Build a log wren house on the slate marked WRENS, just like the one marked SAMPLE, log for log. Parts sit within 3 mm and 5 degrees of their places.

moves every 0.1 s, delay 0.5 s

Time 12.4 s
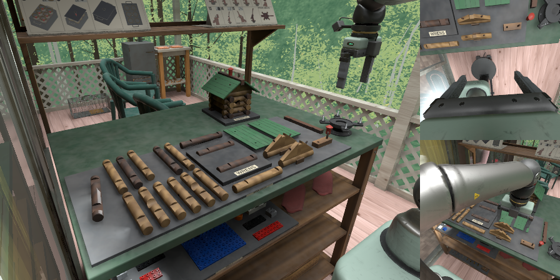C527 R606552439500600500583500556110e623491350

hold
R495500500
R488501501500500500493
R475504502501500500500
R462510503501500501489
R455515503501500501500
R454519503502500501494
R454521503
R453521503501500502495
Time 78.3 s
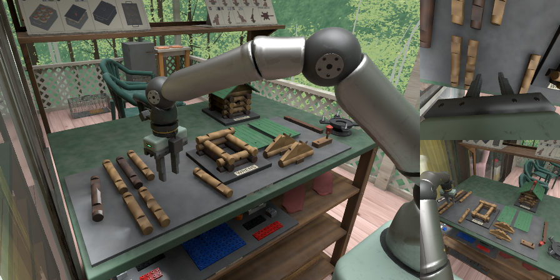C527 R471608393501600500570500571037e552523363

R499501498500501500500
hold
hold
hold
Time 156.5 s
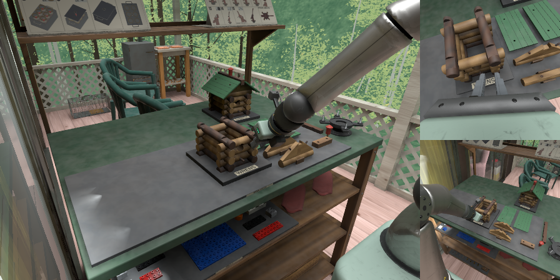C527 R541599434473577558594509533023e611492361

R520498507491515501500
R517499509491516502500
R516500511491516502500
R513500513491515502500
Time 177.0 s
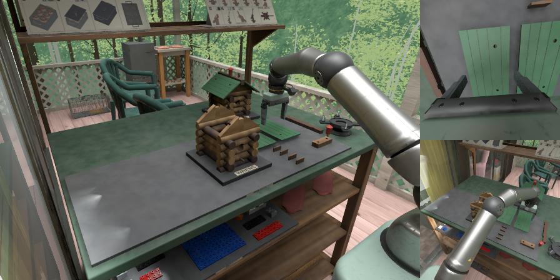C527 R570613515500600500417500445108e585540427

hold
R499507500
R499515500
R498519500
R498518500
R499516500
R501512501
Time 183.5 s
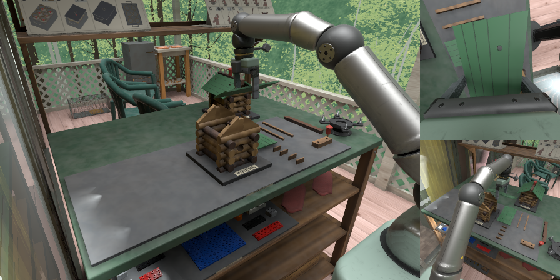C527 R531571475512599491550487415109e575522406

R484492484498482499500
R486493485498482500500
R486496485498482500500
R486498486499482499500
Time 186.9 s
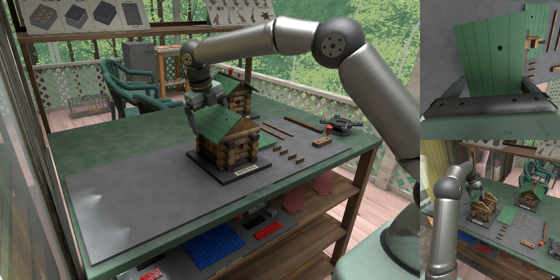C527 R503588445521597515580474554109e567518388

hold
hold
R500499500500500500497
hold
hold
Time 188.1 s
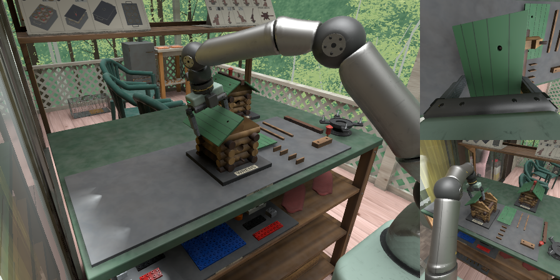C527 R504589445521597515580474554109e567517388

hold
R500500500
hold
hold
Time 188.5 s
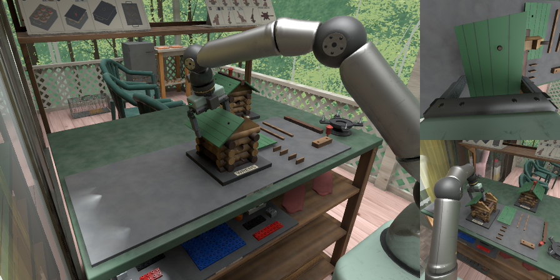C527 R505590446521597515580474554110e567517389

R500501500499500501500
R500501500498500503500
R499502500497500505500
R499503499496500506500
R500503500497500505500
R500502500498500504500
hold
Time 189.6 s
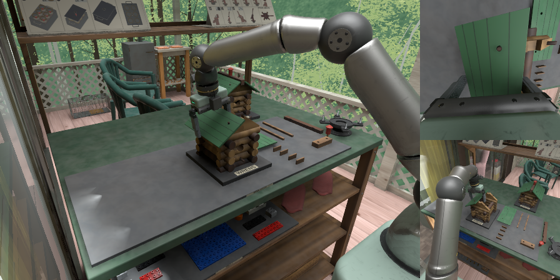C527 R504592446511599509582486555110e571515390

R498468498
R498459499
R500458500
R503464504499500500500
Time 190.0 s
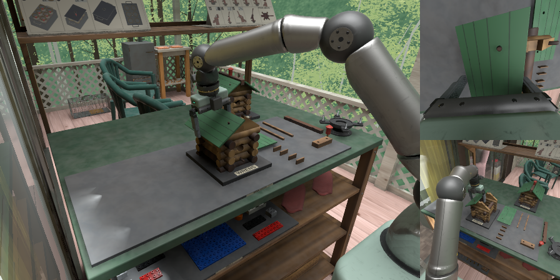C527 R504591446511599509582486555110e571515390

R508477511
R514489520
R522498530499500501500
R528502538499500502500
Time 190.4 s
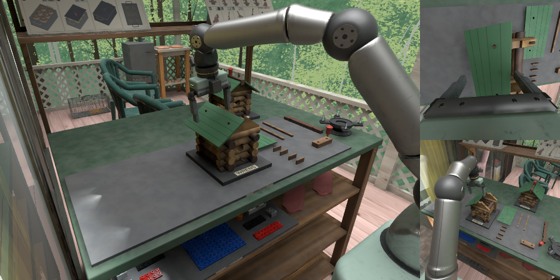C527 R503574445511599509582486555110e572514389

R531504542499500502500
R531505542499500502500
R532507542499500502500
R531510541499500502500
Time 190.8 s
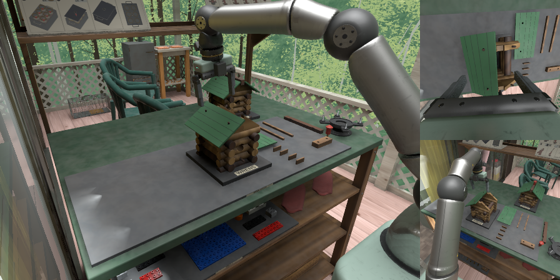C527 R511568456510599507582488555110e575514393

R529517539498500502500
R527525537
R523533532499500502500
R519540526499500502500
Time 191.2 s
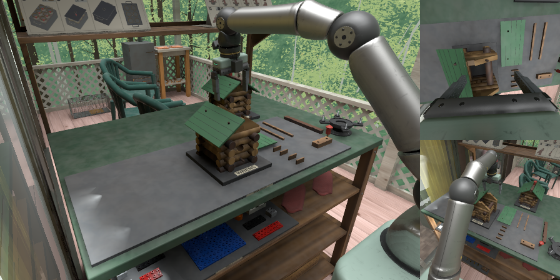C527 R524570472507600506583491555110e580516401

R515546519499500502500
R509549513499500502500
R505550508499500502500
R504549506499500502500e503512513
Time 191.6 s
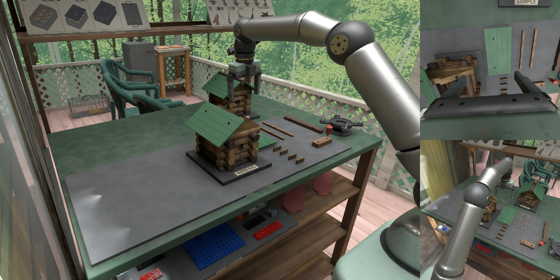C527 R536583490504600503583495556110e584521411

R502537503e503510510
R502523502500500501500
R500510500
R500503500
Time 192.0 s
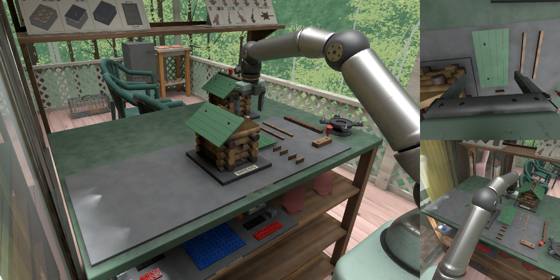C527 R540602495501600501583499556110e585527418

hold
hold
hold
hold
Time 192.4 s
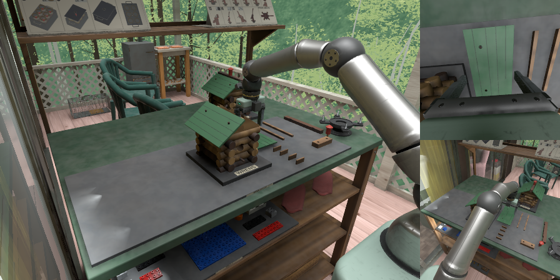C527 R541614496500600500583500556110e586530421

hold
R500507500
R500514500
R500518500
R500517500499501499500
R501516500
R501512501500500500500
R503507502
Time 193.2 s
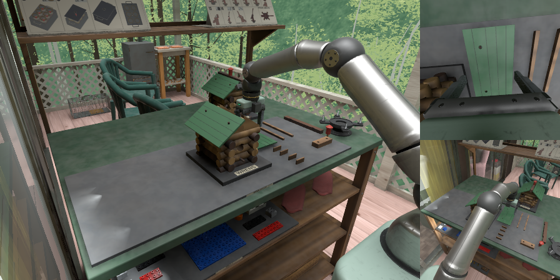C527 R541616496500600500583500556110e586531421

R504505503
R504506503
R503505502
R502505501
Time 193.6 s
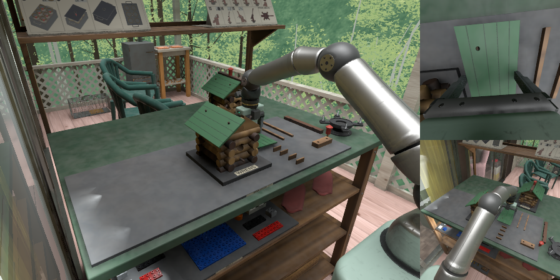C527 R541623496500600500583500555110e585534423

R501504500
hold
hold
R500500500500500500497
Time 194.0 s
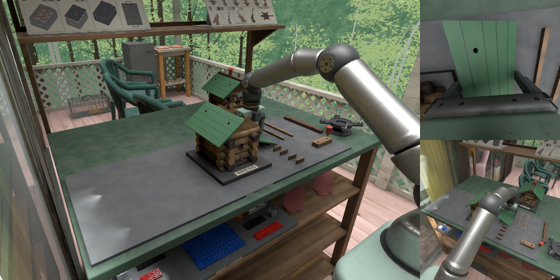C527 R543624497501600500583499555110e585534424

hold
R500500500500500500497
R500500500500500500497
R500500500500500500497
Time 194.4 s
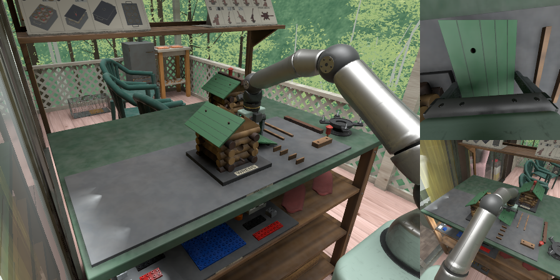C527 R543625497500600500583500555109e586534424

R500500500500500500497
R500500500500500500497
hold
R500500500500500500497
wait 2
R500493500
R500484500
R500471500
R500461500
R500454499
R499453497499500501500
R497454490498500502500
R495456483498500503500
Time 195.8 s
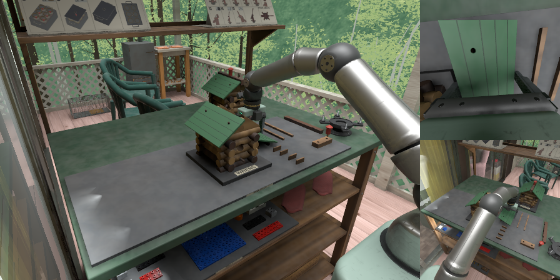C527 R543620497500600500583500555109e586532423

R492461473497500505500
R489468466495500507500
R487478462495500507500
R485487459495500507497
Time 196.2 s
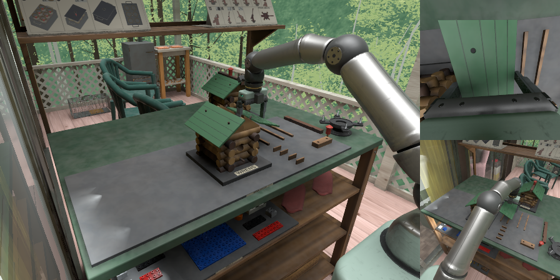C527 R543600496499600499583501555109e588526418

R483497458495500507500
R484505461495500507500
R488507471496500505500
R493505482498500503500
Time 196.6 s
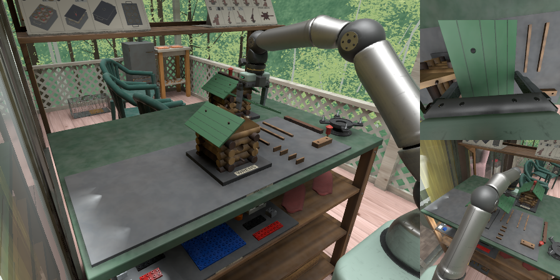C527 R539584484491599494583511555109e593515409

R496503491
R499501497499500501500
hold
hold
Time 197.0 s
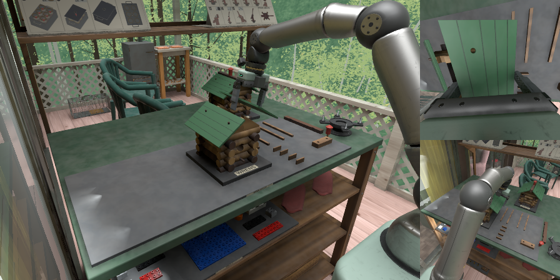C527 R532584466481597487581523554109e596509402

hold
hold
hold
R497504499
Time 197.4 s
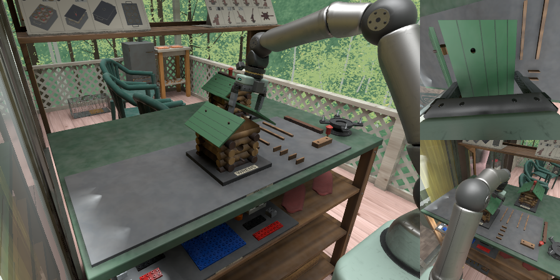C527 R530585463478597486581526553109e597508401

R494508498
R494508497
R497506498
R499503499
hold
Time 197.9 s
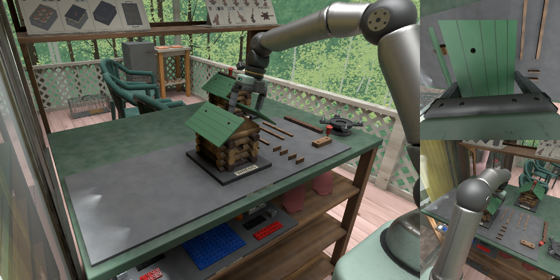C527 R530586463478597486581526553109e596508401

hold
hold
hold
R499502499
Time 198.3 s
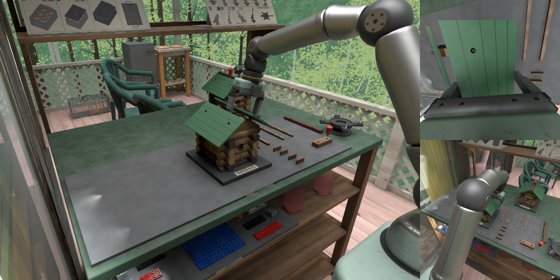C527 R528589462478597486581526553109e595509401

R497504499500500500510
R497504499
R498503499
R499502499
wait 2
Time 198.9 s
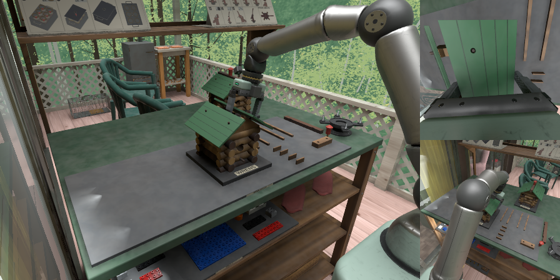C527 R528589461478597486581526553110e595509401

R500501500501500499500
R500501500502500497500
R500502500503500495500
R500503500504500494500
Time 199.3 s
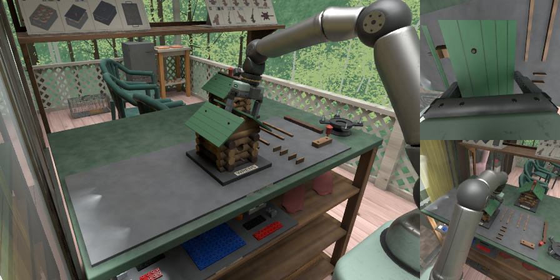C527 R527590461478597486581526553110e595509402

R501503501503500495500
R501501501502500496500
hold
hold
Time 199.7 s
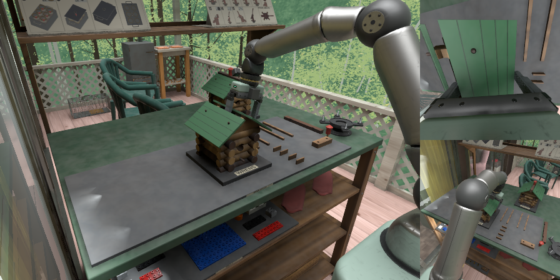C527 R527591461483598488582521554110e593509401

hold
R500493500
R501483500
R502470501
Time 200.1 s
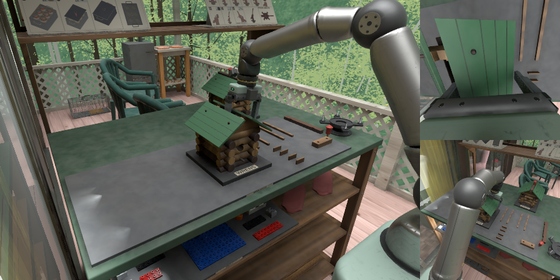C527 R527592461488599492583514555110e591509400

R503462502
R503468503
R505480504501500500494
R512494511
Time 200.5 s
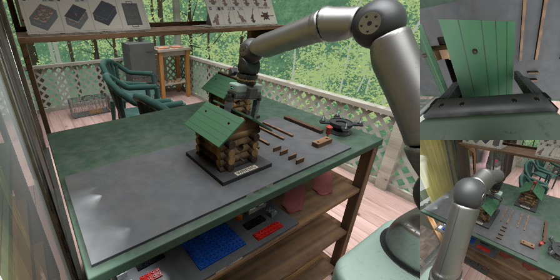C527 R528588461488599492583514555110e592509399

R521505518501500499492
R529515526501500499500
R534518530501500499492
R538518533502500499500
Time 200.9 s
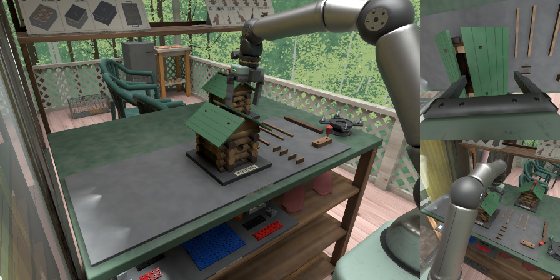C527 R530574463488599493582514555104e593507397

R538519533502500499492
R538519532502500499500
R537518533502500499492
R537518532502500499500
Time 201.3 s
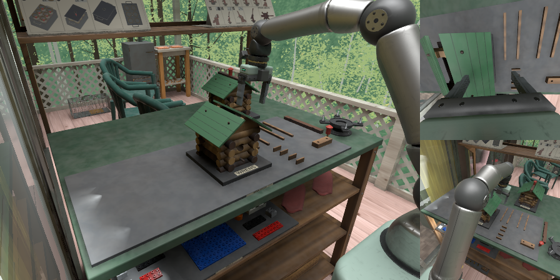C527 R541580473490599494583512555088e597509402

R537519533502500499493
R538519533502500499500
R538519532502500498492
R537518532502500498500
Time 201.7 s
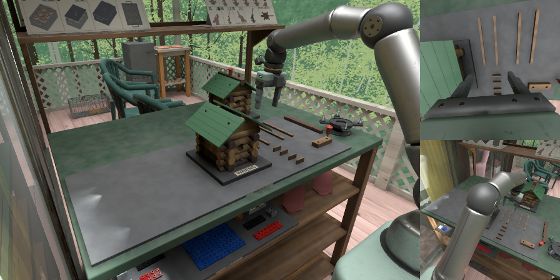C527 R558588488491600497583510555072e601512409

R537518533502500499492
R537519533503500499500
R537519532503500499492
R537518532502500499500
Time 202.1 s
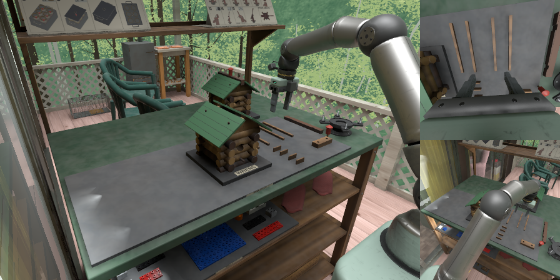C527 R575596502493600499583506556057e605519418

R538518533502500499495
R536518532502500499500
R533517530502500499500
R526514522
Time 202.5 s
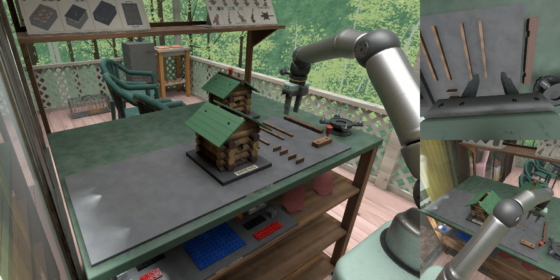C527 R591605517494600502583503556041e611528428

R517509514501500499500
R507503507
R502501502501500500500
R500500500
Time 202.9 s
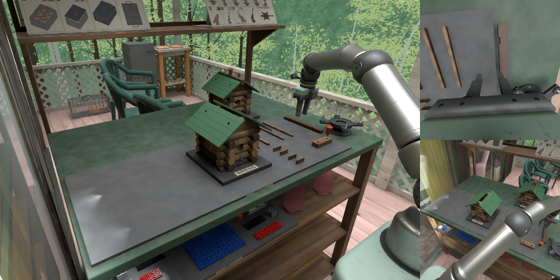C527 R609613532496600505583501556036e617544438

hold
hold
hold
hold
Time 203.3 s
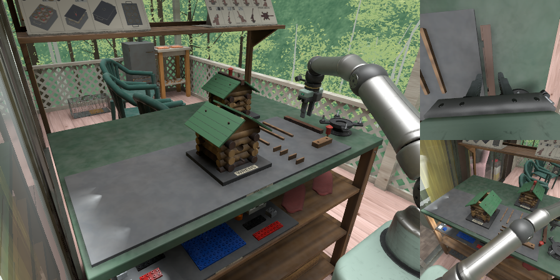C527 R612615534496600506583500556036e619550441

R500506500
R499512500
R499517500
R499519500
R499517500
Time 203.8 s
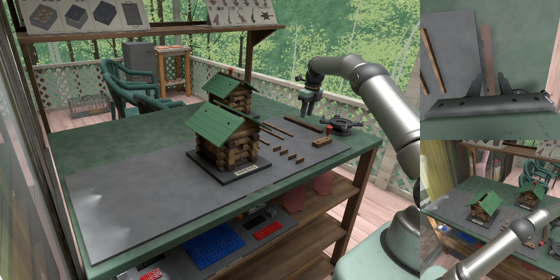C527 R612615535496600506583500556036e619549441

R500512500
R500506500
hold
R500500500
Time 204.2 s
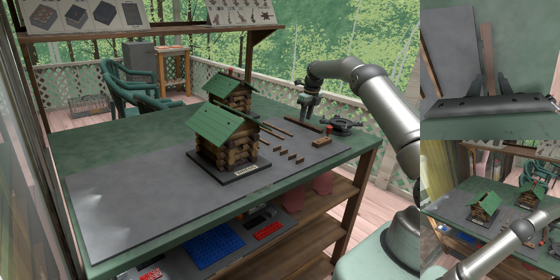C527 R611622535496600506583500556036e618551441

R500500500500500500479
hold
hold
hold
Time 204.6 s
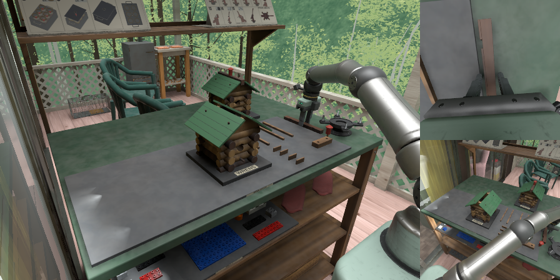C527 R611625535496600506583500556036e618552442

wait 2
R498493499500500500490
R494486496
R485481491
R478480487
R478478487
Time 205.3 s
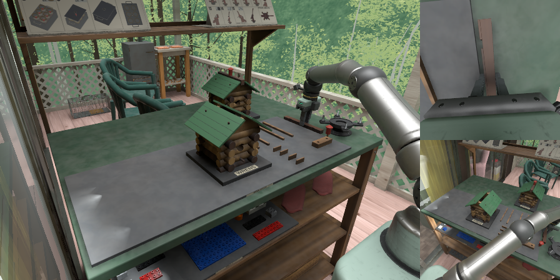C527 R611625535496600506583500556023e618552442

R483478489
R490481493501499500500
R496485496502497500500
R497492497505494499500
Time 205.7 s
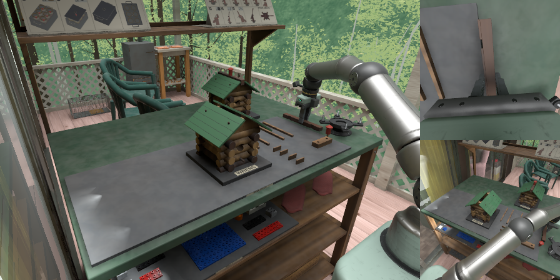C527 R607619532496600506583500556023e616544438

R495499496509490497500
R493502494511488497500
R493503493512487497500
R493503494512487497500
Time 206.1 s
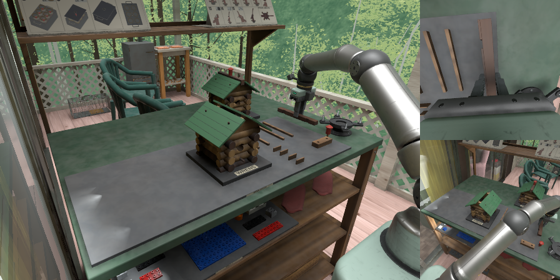C527 R600609528496600508582499558023e613537434

R492502493512487497500
R492503493512487497500
R492502493512487497500
R492502494512487496500
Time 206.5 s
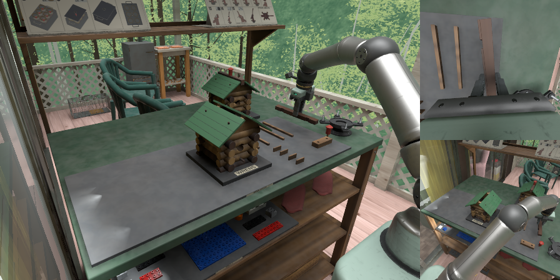C527 R598610526498598520572487568023e613526426

R492502493512487496500
R491502493512486497500
R491502493512486497500
R492502493512487497500
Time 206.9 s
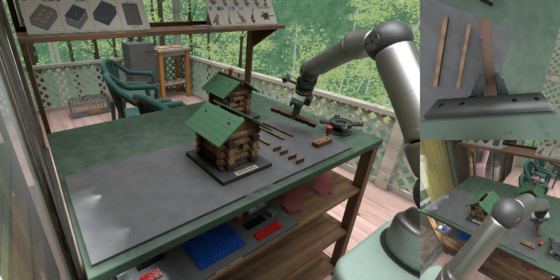C527 R595611523496592538556470577023e613518419

R492502492512487497500
R492502492512487497500
R491503493512487497500
R490502493512487497500
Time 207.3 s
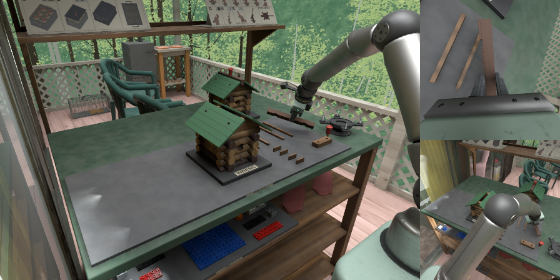C527 R591612520492584553537453580023e613513414

R490502492512486497500
R491502491512486497500
R492503492512487497500
R490503492512487497500
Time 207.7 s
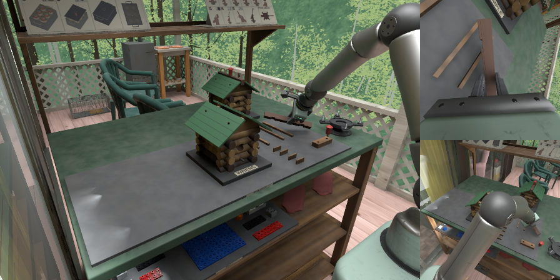C527 R587613517483573566519437575023e613511411

R490503491512487497500
R491502491512487497500
R491502492511488497500
R493502494509491498500
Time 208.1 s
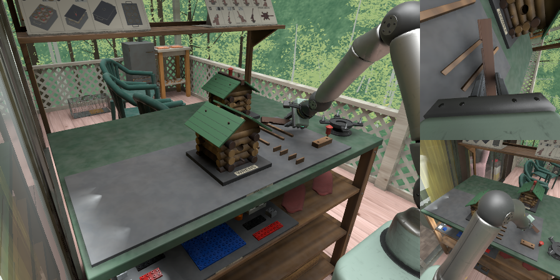C527 R583614513471560575498422562023e613511410

R496502496506494499500
hold
R500500499
hold
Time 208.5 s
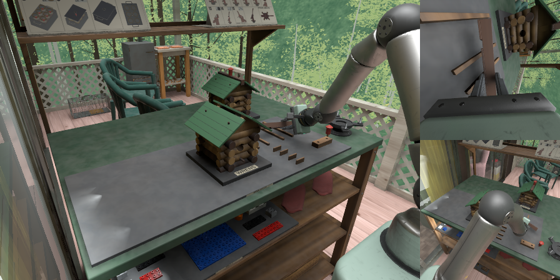C527 R578615509458548577484412545023e612512412

hold
hold
hold
hold
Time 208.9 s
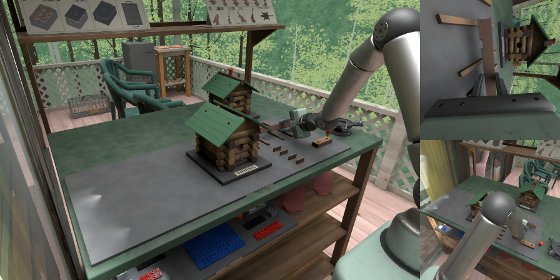C527 R577615508455544577480410540023e612513413

R500505501500499500500
R499509501
R499509500500499500500
R500506499
R501503500
R500501500500500500510
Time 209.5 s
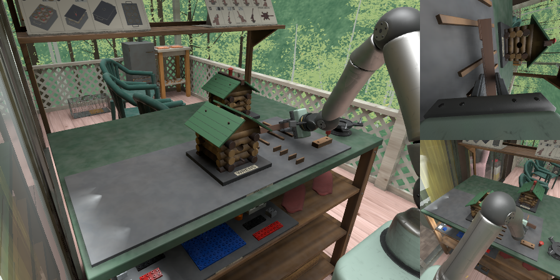C527 R577616508454544577480410540023e612514414

hold
R500501500500500499507
hold
R500500501500500500500
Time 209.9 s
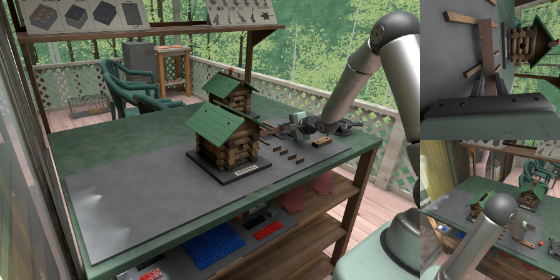C527 R577619508453544577480410539023e611516416

hold
hold
hold
hold
